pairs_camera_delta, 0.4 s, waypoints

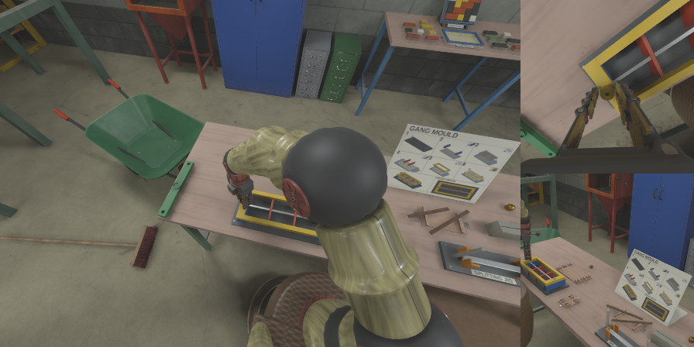R -71 109 851, 0 53 85, 70 61 -38, 37. Base. Camera 876, 0 -53 -85

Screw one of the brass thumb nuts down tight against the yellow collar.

position x=-1 y=+1 z=-1 rotation rx=-0.1 ry=-27.7 rz=-44.1 grip=-20 | base forward=+0 left=+0 turn_left=+0.0
